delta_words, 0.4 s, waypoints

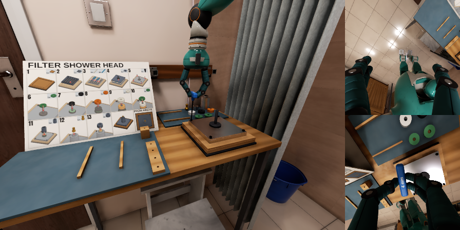R 80 98 465, -2 100 -1, 100 2 -5, 10, tips 0 -14 145, 12 12 146, -12 15 146. L -298 -138 -92, 5 100 6, 59 -7 81, 126, tips 0 75 145, 12 -74 147, -12 -74 147. Base. Head -52 22. Camera 251, 0 37 93, 100 0 0

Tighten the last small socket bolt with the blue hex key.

R left 2 up 6 away 1 ccw 24 close 10t500520491i500487495m500480491 L right 1 away 1 B500500500
